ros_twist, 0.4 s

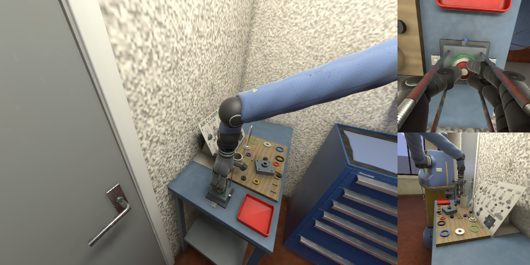R 559 -4 77, -1 0 -100, -93 36 1, 7, tips 0 -14 176, 15 14 179, -15 17 179. Base. Camera 144 14 619, 81 17 -56, 20 -98 0

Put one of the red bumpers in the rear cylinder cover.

twist: {linear: {x: 0.000, y: 0.001, z: 0.000}, angular: {x: 0.00, y: 0.00, z: 0.00}}
gripper: {position: 0.033}
thumb: {thumb_x: 0.000, thumb_y: -0.092, thumb_z: 0.033}
index: {index_x: 0.000, index_y: 0.080, index_z: 0.023}
middle: {middle_x: 0.000, middle_y: 0.072, middle_z: 0.021}
cmd_vel: {linear: {x: 0.000, y: 0.000}, angular: {z: 0.000}}
